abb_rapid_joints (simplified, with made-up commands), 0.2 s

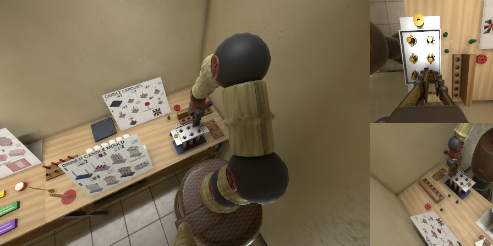R joints 14 -1 48 105 0 27 -105, 442 -102 1015, 1 0 -100, 100 1 1, 13. Torso joints 367. Base. Camera 37 162 1842, 45 -21 -87, -43 -90 0
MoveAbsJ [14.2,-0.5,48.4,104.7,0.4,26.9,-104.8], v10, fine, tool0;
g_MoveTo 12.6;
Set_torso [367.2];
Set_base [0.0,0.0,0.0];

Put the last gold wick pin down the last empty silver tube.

MoveAbsJ [14.1,-0.3,48.5,104.6,0.3,26.7,-104.7], v10, fine, tool0;
g_MoveTo 27.6;
